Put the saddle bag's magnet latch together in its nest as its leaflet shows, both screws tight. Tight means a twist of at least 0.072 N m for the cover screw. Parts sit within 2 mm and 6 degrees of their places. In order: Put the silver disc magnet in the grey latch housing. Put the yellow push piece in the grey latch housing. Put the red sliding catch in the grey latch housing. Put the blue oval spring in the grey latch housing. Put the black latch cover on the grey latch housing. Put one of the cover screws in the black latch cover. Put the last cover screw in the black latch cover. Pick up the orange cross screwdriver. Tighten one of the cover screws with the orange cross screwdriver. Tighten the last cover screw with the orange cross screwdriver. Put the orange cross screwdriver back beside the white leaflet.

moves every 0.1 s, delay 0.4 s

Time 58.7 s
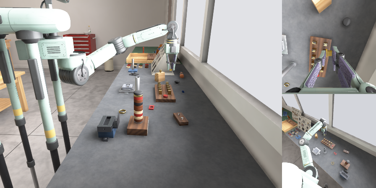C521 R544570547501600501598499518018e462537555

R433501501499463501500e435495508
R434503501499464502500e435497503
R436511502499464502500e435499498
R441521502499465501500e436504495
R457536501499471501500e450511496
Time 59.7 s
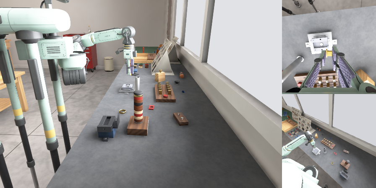C521 R480581548500600501512499599018e395536566

hold
hold
hold
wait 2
R500503499500500494500
R500505498499500489500
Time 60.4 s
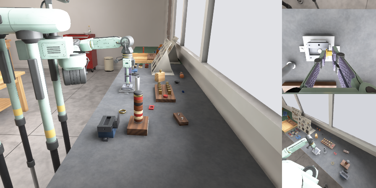C521 R479592548500600500505500600018e391542566

R499504498499500492500
R500503500
R500502500
R499501500500500501500
R499501500501500505500
R502503500501500509500
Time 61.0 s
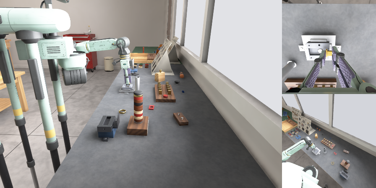C521 R478594547510599499505500600018e385547566

R502505500500500508500
R501504501500500503500
R500502501
hold
hold
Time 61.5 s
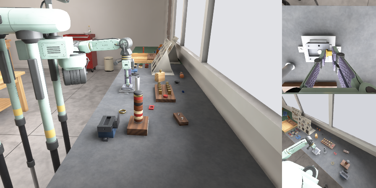C521 R479595547501600500505500600018e389545567

hold
R500500500500500500515
R500500500500500500505
hold
hold
hold
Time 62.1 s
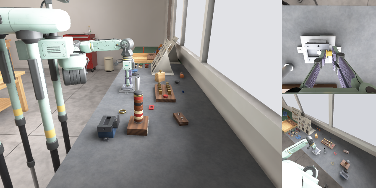C521 R479596547501600500505500600018e391545567

hold
R500484500500500500522e500489497
R501467499500502500500e502482496
R505455495500507500500e510478496
R512451488500512500500e520478498
R523457476500519500500e534481501
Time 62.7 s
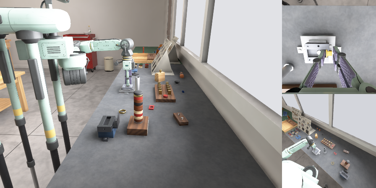C521 R479596547501600500505500600023e391545567

R533470466500525501500e549484502
R540484459500528501500e558490502
R543494456500528500500e560494499
R542500457500528500500e559497496
R542500455500528500500e561499492
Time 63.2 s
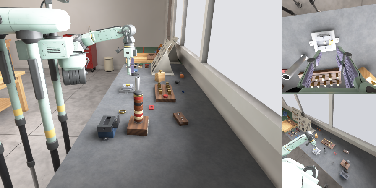C521 R484574542501600500522500598045e399534566

R538501453500527499500e557500488
R533501449499528499500e555500484
R524500447499528499500e549501482
R515500443500528499500e545500480
R504501440500528499500e539499479
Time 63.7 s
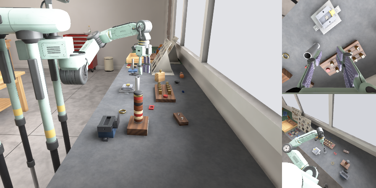C521 R506570520500600500567500574045e431530564

R496502441500527500500e535500479
R491508443499526500500e533503479
R489517447499526500500e531507480
R491531459499522500500e526515486
R494542473499516500500e519521493
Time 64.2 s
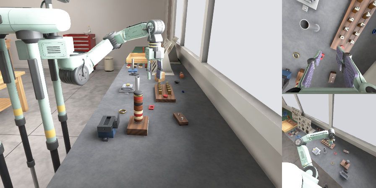C521 R517570490500600500595500530045e457530554

R497541487499509500500e511520499
R499532496
R500517500
R500506501
hold
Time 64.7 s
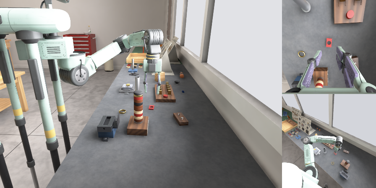C521 R513582466500600500599500488045e473535545

hold
hold
hold
hold
R501511508500502500491
